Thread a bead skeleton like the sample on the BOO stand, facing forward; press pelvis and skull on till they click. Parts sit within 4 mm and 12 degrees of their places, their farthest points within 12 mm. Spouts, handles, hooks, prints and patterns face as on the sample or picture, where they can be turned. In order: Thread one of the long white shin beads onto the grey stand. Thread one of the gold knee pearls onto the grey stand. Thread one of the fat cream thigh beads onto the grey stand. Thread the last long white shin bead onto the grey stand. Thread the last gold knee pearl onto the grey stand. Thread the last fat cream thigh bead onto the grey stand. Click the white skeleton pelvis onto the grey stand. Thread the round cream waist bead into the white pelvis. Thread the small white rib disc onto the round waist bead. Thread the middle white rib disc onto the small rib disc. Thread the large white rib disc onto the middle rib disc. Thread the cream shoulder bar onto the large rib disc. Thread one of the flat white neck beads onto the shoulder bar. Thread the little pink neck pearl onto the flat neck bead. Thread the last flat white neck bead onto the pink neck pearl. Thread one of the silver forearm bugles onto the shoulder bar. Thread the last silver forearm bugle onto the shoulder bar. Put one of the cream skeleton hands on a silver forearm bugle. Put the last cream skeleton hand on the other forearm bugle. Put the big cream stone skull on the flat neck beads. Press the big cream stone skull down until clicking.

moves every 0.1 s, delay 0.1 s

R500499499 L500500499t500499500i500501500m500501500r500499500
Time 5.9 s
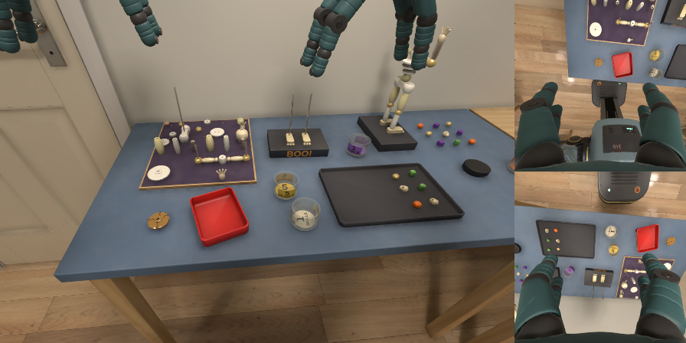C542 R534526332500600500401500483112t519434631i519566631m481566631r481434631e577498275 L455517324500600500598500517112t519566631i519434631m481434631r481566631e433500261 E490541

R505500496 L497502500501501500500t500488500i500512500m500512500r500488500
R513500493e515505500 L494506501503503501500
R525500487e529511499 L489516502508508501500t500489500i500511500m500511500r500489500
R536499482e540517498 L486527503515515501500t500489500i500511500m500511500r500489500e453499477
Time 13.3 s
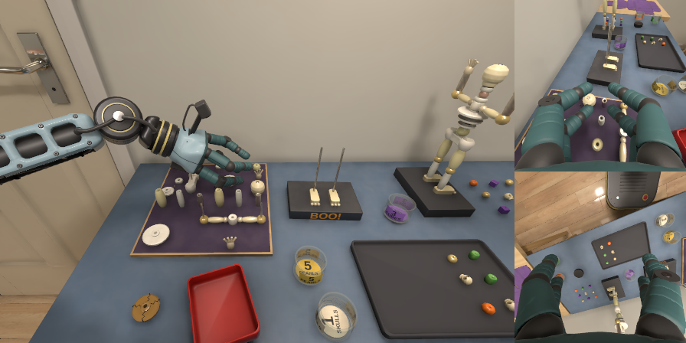C537 R596524283500600500406500534112t519434631i519566631m481566631r481434631e607506217 L494572351584551515518500402020t519518631i519482631m481482631r481518631e390549292 E520537

hold
hold
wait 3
L500507498
L500515497501501500500
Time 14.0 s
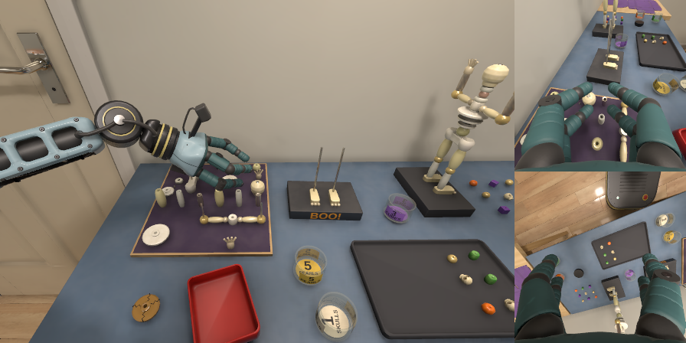C537 R596524283500600500406500534112t519434631i519566631m481566631r481434631e607506217 L493573351584552515518500402020t519518631i519482631m481482631r481518631e390549291 E520537

L500521497
L499522498
L500520498
L500517498
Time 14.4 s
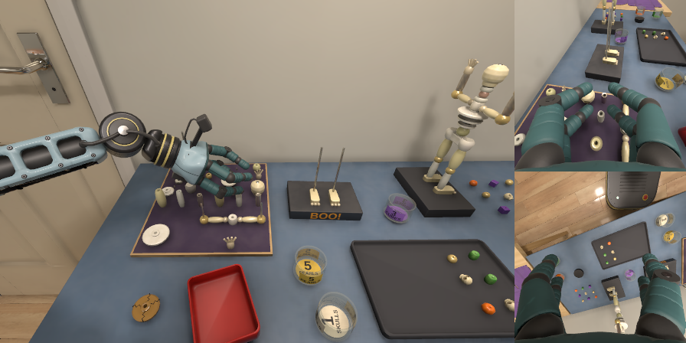C537 R596524283500600500406500534112t519434631i519566631m481566631r481434631e607506217 L493578351585551515517500401020t519518631i519482631m481482631r481518631e390550291 E520537

L500514499
L500510499
L500506499
hold
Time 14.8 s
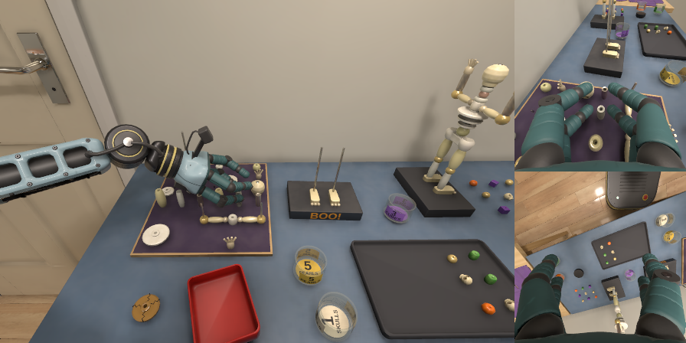C537 R596524283500600500406500534112t519434631i519566631m481566631r481434631e607506217 L493583350585551515517500401020t519518631i519482631m481482631r481518631e390551291 E520537

hold
Lt500495500i500505500m500505500r500495500
L500500499
Lt500495500i500505500m500505500r500495500
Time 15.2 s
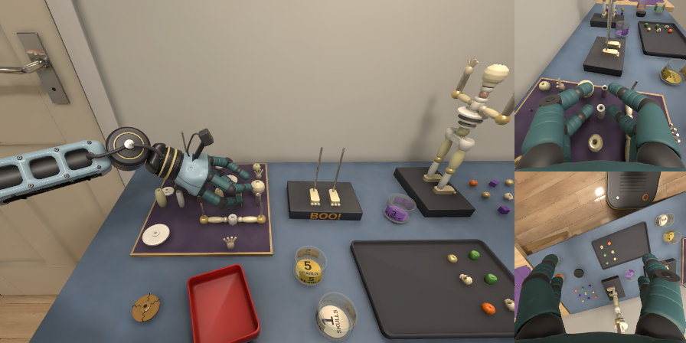C537 R596524283500600500406500534112t519434631i519566631m481566631r481434631e607506217 L493584350584551515517500401020t519518631i519482631m481482631r481518631e390552291 E520537

Lt500497499i500505498m500505498r500495498
Lt500496498i500507497m500507497r500493497
Lt500499500i500501500m500502500r500498500
hold
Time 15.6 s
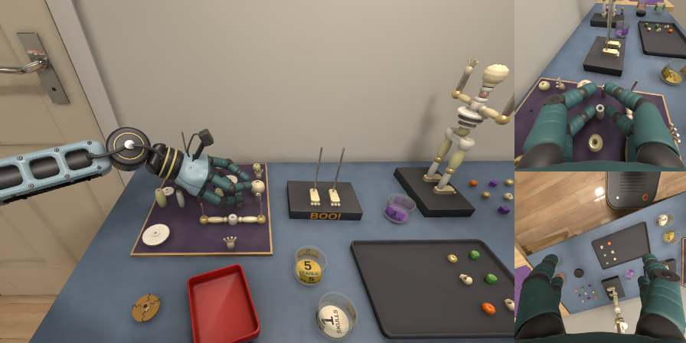C537 R596524283500600500406500534112t519434631i519566631m481566631r481434631e607506217 L493584350584551515517500401008t519512631i519488630m481487631r481513631e390552291 E520537

hold
hold
hold
L500498499m500503499r500497499
L500493499
